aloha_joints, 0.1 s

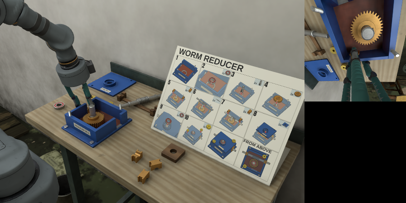R joints -85 86 16 117 -10 40 48, 445 152 30, 22 0 -98, -84 -51 -19, 37. Torso joints 656. Camera -104 -605 629, 65 53 -54, 62 -78 -1
[-1.492, 1.507, 0.277, 2.038, -0.174, 0.703, 0.837, 0.29, 0.656]

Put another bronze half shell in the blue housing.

[-1.489, 1.505, 0.269, 2.035, -0.176, 0.715, 0.832, 0.34, 0.656]
